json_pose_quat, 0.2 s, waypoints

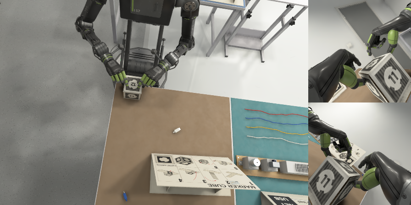R 469 -56 113, 60 48 -64, 49 41 77, 26, tips 13 18 125, 15 74 125, 6 44 75, -10 40 67, -21 39 59. L 467 32 111, 62 -45 -64, -51 39 -77, 25, tips 13 -18 124, 15 -73 125, 7 -43 75, -10 -41 66, -21 -39 60. Base. Camera 936 32 1101, -36 7 -93, -10 99 12
{"right": {"position": [0.469, -0.056, 0.113], "rotation": [0.186, 0.383, 0.820, 0.382], "gripper": 0.026, "thumb": [0.013, 0.018, 0.125], "index": [0.015, 0.074, 0.125], "middle": [0.006, 0.044, 0.075], "ring": [-0.010, 0.040, 0.067], "little": [-0.021, 0.039, 0.059]}, "left": {"position": [0.467, 0.032, 0.111], "rotation": [0.193, -0.405, 0.811, -0.375], "gripper": 0.025, "thumb": [0.013, -0.018, 0.124], "index": [0.015, -0.073, 0.125], "middle": [0.007, -0.043, 0.075], "ring": [-0.010, -0.041, 0.066], "little": [-0.021, -0.039, 0.060]}, "base": [0.000, 0.000, 0.000]}

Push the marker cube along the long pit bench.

{"right": {"position": [0.518, -0.053, 0.113], "rotation": [0.181, 0.386, 0.820, 0.383], "gripper": 0.010, "thumb": [0.022, 0.025, 0.123], "middle": [0.006, 0.044, 0.074], "little": [-0.021, 0.039, 0.060]}, "left": {"position": [0.515, 0.030, 0.111], "rotation": [0.191, -0.405, 0.810, -0.379], "gripper": 0.010, "thumb": [0.021, -0.025, 0.124], "middle": [0.007, -0.043, 0.073], "little": [-0.021, -0.039, 0.059]}}
